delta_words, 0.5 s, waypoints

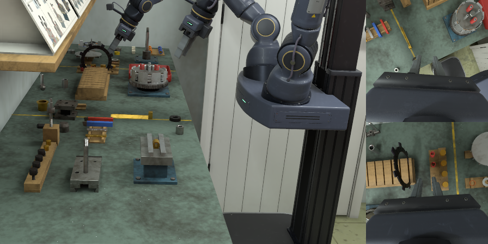R -250 416 1957, -50 87 -4, -9 0 100, 24. L 17 313 1532, -38 91 18, 42 -1 91, 30. Base. Camera 507, 2 33 94, 100 -7 0

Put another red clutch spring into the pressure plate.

R left 48 down 36 away 20 tipaway 0 L right 0 tipaway 0 B500500500
